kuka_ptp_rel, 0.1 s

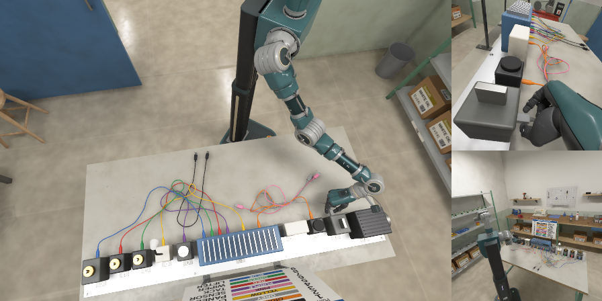R joints 42 6 10 44 -41 -103 148, 563 -394 52, 18 -36 -92, -90 -44 -1, 10, tips 9 30 123, 15 64 126, 7 45 63, -10 42 57, -22 41 51. Torso joints 807. Base. Camera 224 -774 1142, -19 34 -92, 87 50 1

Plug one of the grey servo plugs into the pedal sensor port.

GRIP(12.5)
SET_thumb({thumb_x 1.3, thumb_y 1.1, thumb_z 0.4})
SET_middle({middle_x 0.0, middle_y -0.5, middle_z 1.7})
SET_ring({ring_x 0.0, ring_y -1.8, ring_z 1.6})
SET_little({little_x 0.4, little_y -0.4, little_z 1.9})
SET_base({forward -0.2, left 0.2, turn_left 0.00})
